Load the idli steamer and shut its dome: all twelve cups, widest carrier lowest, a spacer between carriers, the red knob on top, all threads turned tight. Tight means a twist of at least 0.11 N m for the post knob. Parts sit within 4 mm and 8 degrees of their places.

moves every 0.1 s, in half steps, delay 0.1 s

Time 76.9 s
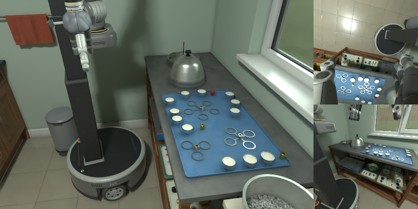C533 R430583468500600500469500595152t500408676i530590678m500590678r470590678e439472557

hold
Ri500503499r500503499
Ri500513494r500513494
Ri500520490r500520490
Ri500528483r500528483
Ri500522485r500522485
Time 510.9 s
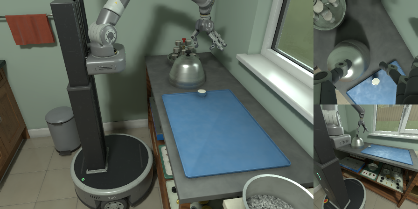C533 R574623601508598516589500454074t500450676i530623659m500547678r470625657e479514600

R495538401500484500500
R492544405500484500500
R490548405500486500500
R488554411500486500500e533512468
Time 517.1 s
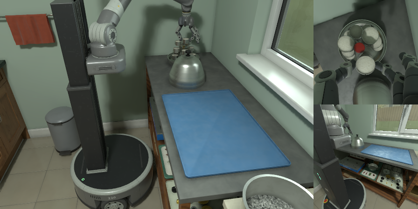C533 R553631683504598517597500476046t500464676i530595676m500533678r470595676e468530627

hold
hold
R499518503e498510511
R497538503
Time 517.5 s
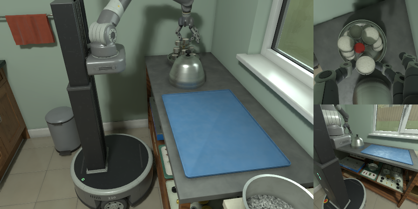C533 R553633683504598517597500476046t500464676i530595676m500533678r470595676e468531628

R497540503
R500528500
R501514497
R500508500
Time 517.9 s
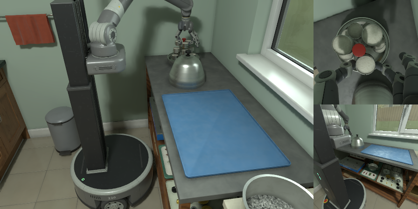C533 R553639683504598517597500476046t500464676i530595676m500533678r470595676e469534630

hold
hold
R499498498
hold
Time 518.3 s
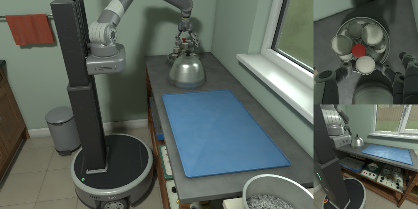C533 R553640683504598517597500476046t500464676i530595676m500533678r470595676e469534630

Rt500508498m500488497
R500500500t500503499m500496499
R500502500t500499500m500501500
R500500500t500498500m500502500
R500494500t500497500m500503500
R499486498t500496500m500504500
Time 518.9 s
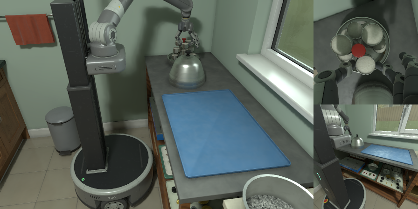C533 R553640683504598517597500476051t500461676i530595676m500536678r470595676e469534630

R500476496t500493500i500514492m500507500r500514492
R499464479t500495500i500520489r500517491
R499454458i500520488r500517490
R497454430502498499500i500516489r500515490
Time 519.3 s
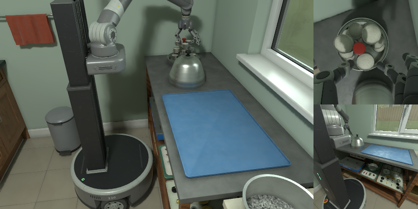C533 R553634680504598517597500476062t500456676i530610668m500541678r470608669e467528626

R495458408i500511492r500513490
R494460400504496500500i500507494r500510492
R494460398506494500500e487442437
R495460397506494500500i500502498e486446435
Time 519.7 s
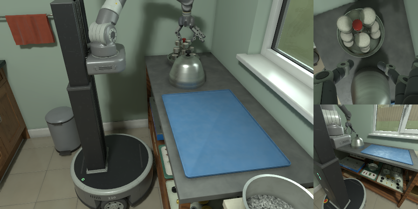C533 R552624661505598521598500479063t500456676i530622659m500542678r470623659e464514613

R494460400508492499500i500503497e489448431
R495462397508492499500i500504496r500501499
R495468395508494499500
R497476394506494500500
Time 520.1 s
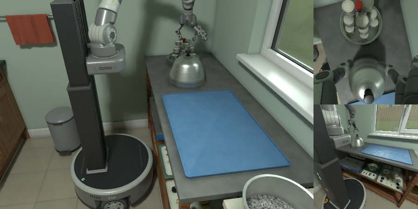C533 R551616638505596528599499484063t500456676i530622660m500542678r470624657e461503597

R497486394507494502500
R498502403507494502500
R499516417504496500500
R499522445
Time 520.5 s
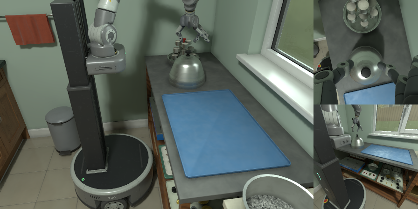C533 R550614616504594534599500489063t500456676i530622660m500542678r470624657e463499586

R500522472
R500516489500500500500
Re503504507
hold
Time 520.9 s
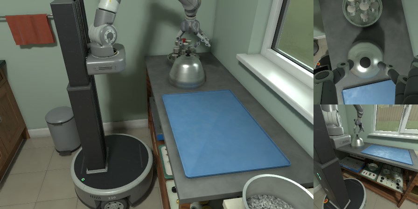C533 R550618610504594534599500489063t500456676i530622660m500542678r470624657e464500586

hold
R502522499t500504500i500503497m500496500
R502542499t500505500m500495500
R502548499t500505500m500495500
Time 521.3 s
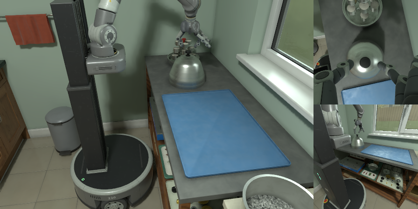C533 R551623610504594534599500489058t500458676i530621660m500540678r470624657e467501588

R500542500t500505500m500495500
R500530500t500505500m500495500
R500522500500500500500t500505500m500495500
R500512500t500505500m500495500
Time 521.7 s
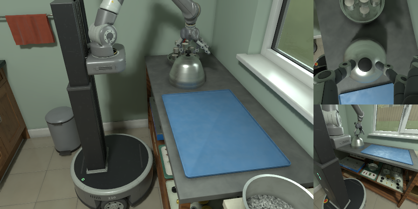C533 R551630610504594534599500489049t500463676i530621660m500535678r470624657e471504590

Rt500505500m500495500
Rt500505500m500495500
Rt500505500m500495500
Rt500501500m500495500
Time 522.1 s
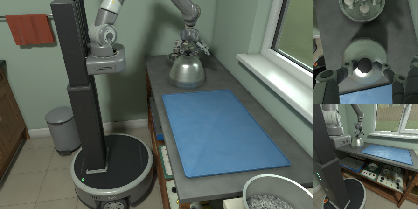C533 R551631610504594534599500489038t500468676i530621660m500529678r470624657e471504590

Rm500495500
Rm500495500
Rt500506499i500503497m500493498r500499501
Rt500515496i500500499m500481493r500495505
Rt500523492i500497503m500470487r500493506
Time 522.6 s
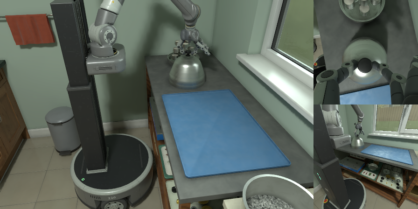C533 R551631610504594534599500489033t500468676i530620661m500524678r470624657e471504590

Rt500524491i500494505m500467485r500493506
Rt500524491i500494505m500466484r500492506
Ri500493505m500468485r500492506
Rr500492506
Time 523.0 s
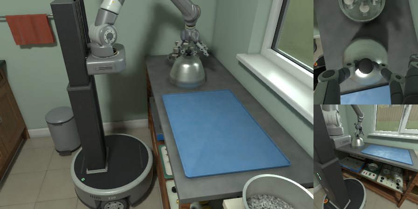C533 R551631610504594534599500489025t500473675i530613667m500521677r470615665e471504590

R500494500i500496503r500492505
Ri500495503r500492505
R499494498
Ri500499501r500494503
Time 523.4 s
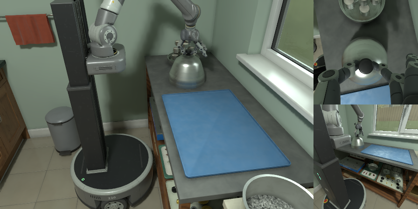C533 R551631610504594534599500489025t500473675i530607671m500521677r470606671e471504590

Ri500497501
Rr500496502
R498490501i500498501r500495502
R498476501i500495502
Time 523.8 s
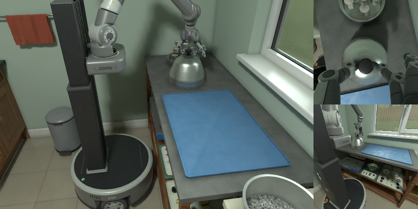C533 R551630610504594534599500489025t500473675i530603673m500521677r470600674e470504590

R499458503
R499440509r500497501
R497428520i500495502
R495422532
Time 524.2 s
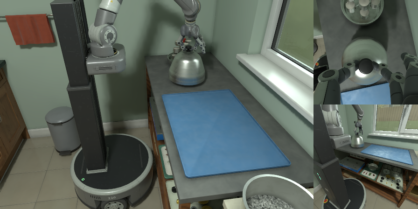C533 R550620612504594534599500489025t500473675i530598675m500521677r470595676e464500587

R494422541e464486496
R494424547
R494428553
R496430557
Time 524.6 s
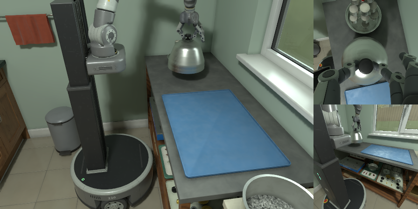C533 R549602623504594534599500489025t500473675i530595676m500521677r470594676e457497585

R497432561
R499436565
R500438568
R500442568
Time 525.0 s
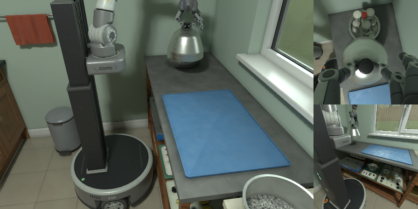C533 R548590635504594534599500489025t500473675i530595676m500521677r470594676e454497587

R503444571
R506448573
R507454576
R506460579
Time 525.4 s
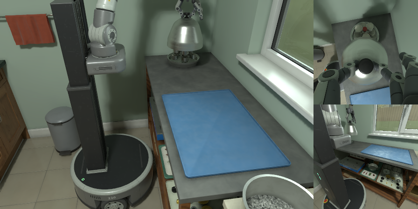C533 R550577654503594534599500489025t500473675i530595676m500521677r470594676e456500593

R508466583e516526547
R508472584
R507482587
R507490587
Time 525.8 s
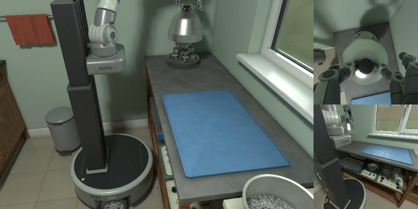C533 R551572672503594533599500489025t500473675i530595676m500521677r470594676e461506604

R506496583
R503502576
R501506564
R499510549
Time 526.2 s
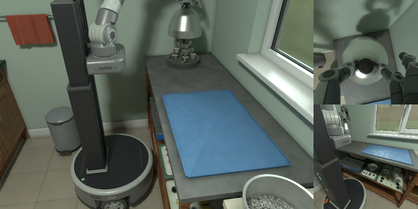C533 R552572688503594533599500489025t500473675i530595676m500521677r470594676e467515613

R501512530
R500514511
R500510500
hold
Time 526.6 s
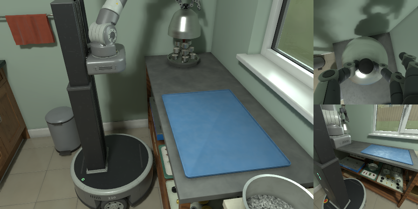C533 R552576694503594534599500489025t500473675i530595676m500521677r470594676e468518615

hold
hold
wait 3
R499498498
hold
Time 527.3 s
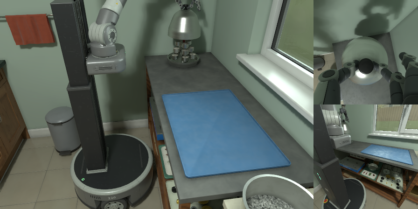C533 R552576694504594534599500489025t500473675i530595676m500521677r470594676e467517615

R499498498
hold
hold
R499514498499500498500
R497534497499500496500
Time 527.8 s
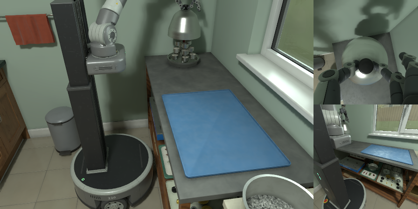C533 R552577694504594534599500489025t500473675i530595676m500521677r470594676e467517615

R496554500
R497566499e490508514
R501574497e496512517
R499576498
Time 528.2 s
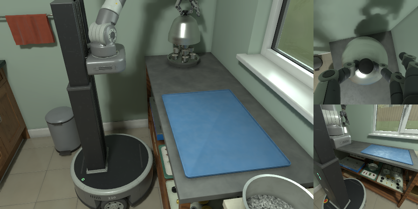C533 R552593694505594533599499489025t500473675i530595676m500521677r470594676e465519618

R497574499
R499572498500500500500
R501564497501500502500
R501554497500500504500
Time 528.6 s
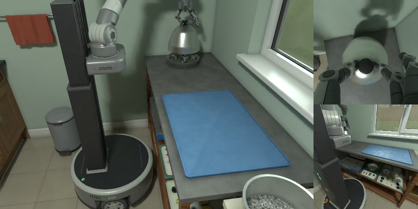C533 R552608694504594533599499490025t500473675i530595676m500521677r470594676e467522620

R504536499500500506500
R504526499500500506500
R506518498503500507500
R504514499503500507500
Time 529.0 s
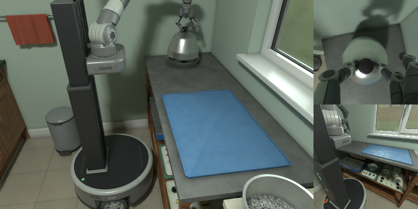C533 R552617694499594534599505490025t500473675i530595676m500521677r470594676e471526622

R505508496
R501504497
R506498498
R512498498
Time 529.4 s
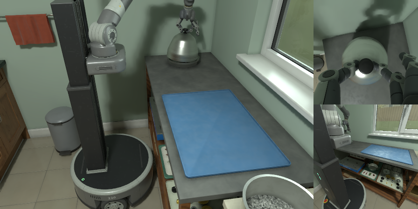C533 R553619694498594534599506490025t500473675i530595676m500521677r470594676e473527622

R518498496
R516498496
hold
R502498499499500498500
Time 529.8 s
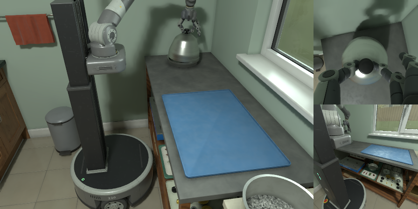C533 R556619693497594534599507490025t500473675i530595676m500521677r470594676e475529622

R497504497500500494500
R491508499499500492500
R485506501498500490500
R481506501498500490500
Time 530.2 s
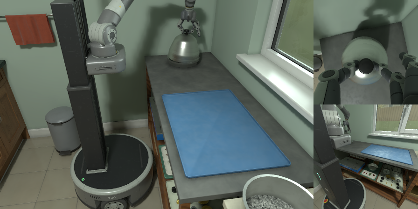C533 R554621694501594533599503490025t500473675i530595676m500521677r470594676e472527622

R481506501499500492500
R485504501500500494500
R492500501
hold
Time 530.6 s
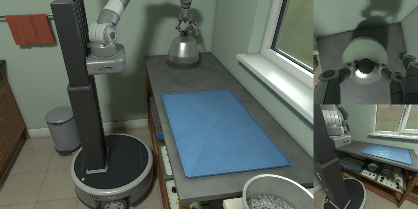C533 R552622694505594533599499490025t500473675i530595676m500522677r470594676e468525623

hold
R499498498t500511497m500483494
Rt500499500m500499500
R499496498t500498500m500501500
R499494498t500498500m500502500
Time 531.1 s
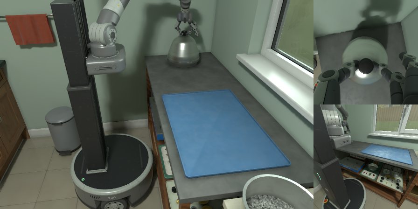C533 R551622694505594533599498490029t500471675i530595676m500523678r470594676e468525623

R500492500t500497500m500503500
R500490500t500492500i500509496m500509500r500509496
R499484498t500481500i500517491m500519499r500519490
R499478498t500480500i500517490m500522499r500520489
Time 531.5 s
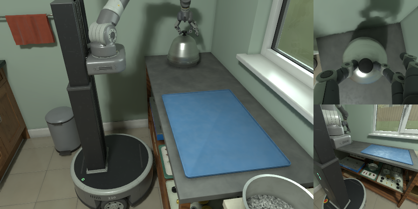C533 R551620694505594533599498490055t500460676i530606671m500538678r470607670e468524622

R499462498t500488500i500516489m500514500r500517488
R496444495t500496500i500514489m500504500r500512490e486484492
R489432487i500511492r500509493
R478430481i500507495r500506495
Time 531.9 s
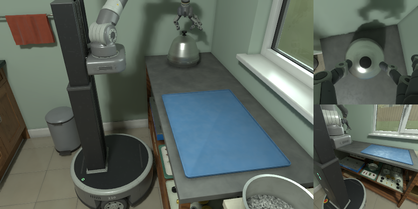C533 R550607692505594533599498490071t500452675i530623658m500546678r470623658e465520620

R468434467
R456442457i500501499r500501499
R449454449
R446466448
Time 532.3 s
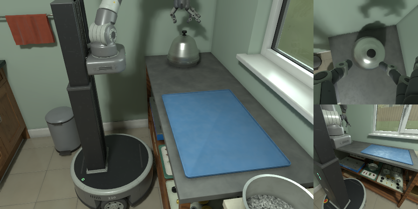C533 R540595682506594534599498490071t500452675i530625657m500546678r470624657e456509610

R455480453
R465490464
R482496481
hold
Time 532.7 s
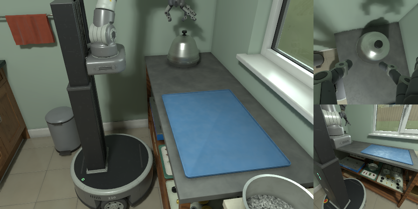C533 R534593676505594534599498490071t500452675i530625657m500546678r470624657e450502602

hold
hold
hold
hold
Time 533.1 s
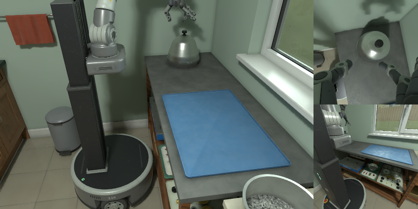C533 R534593676505594533599498490071t500452675i530625657m500546678r470624657e450502602

hold
hold
hold
hold
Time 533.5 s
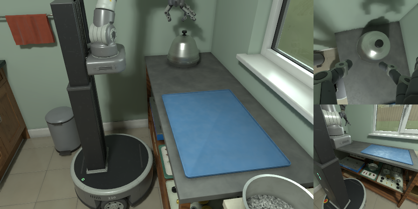C533 R534593676505594533599498490071t500452675i530625657m500546678r470624657e450502602

hold
hold
hold
hold
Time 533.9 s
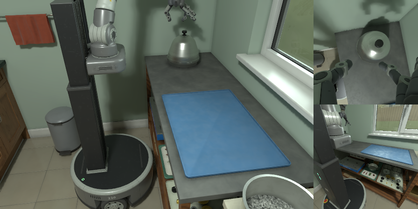C533 R534593676505594533599498490071t500452675i530625657m500546678r470624657e450502602

done
